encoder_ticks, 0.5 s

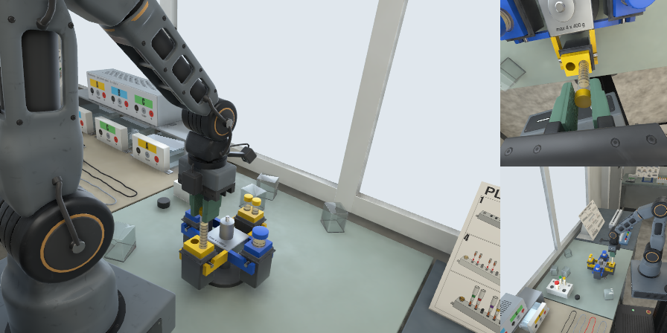R joints 15 -4 141 0 43 -3, 321 -68 208, 0 0 -100, -20 -98 0, 19. Torso joints 589. Base. Camera -191 -369 591, 83 35 -43, 43 -90 9
2215,2002,3654,2050,2537,2010,19,589,0,0,2048

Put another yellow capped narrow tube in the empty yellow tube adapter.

2214,2097,3681,2050,2414,2010,10,589,0,0,2048
